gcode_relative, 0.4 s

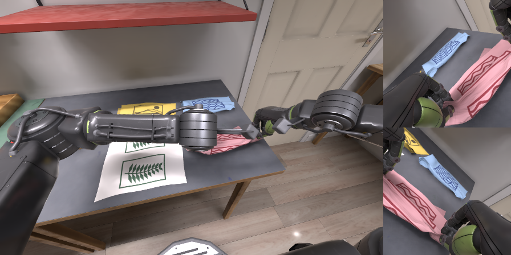R 386 -304 50, 8 2 -100, 98 17 8, 0, tips 15 43 123, 18 57 126, 5 54 126, -13 48 122, -28 50 109. L 393 -113 46, 8 -3 -100, -97 23 -9, 0, tips 17 -46 121, 21 -58 126, 4 -54 123, -12 -52 122, -28 -53 110. Base. Head -12 45. Camera 100 -19 423, 69 -14 -71, -21 -98 0

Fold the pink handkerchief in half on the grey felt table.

T1 G91 G1 X13.1 Y-0.2 Z14.6 A0.5 B-1.9 C0.0 S0.0
T2 G91 G1 X10.4 Y-0.2 Z16.8 A-0.3 B-2.0 C0.0 S0.0
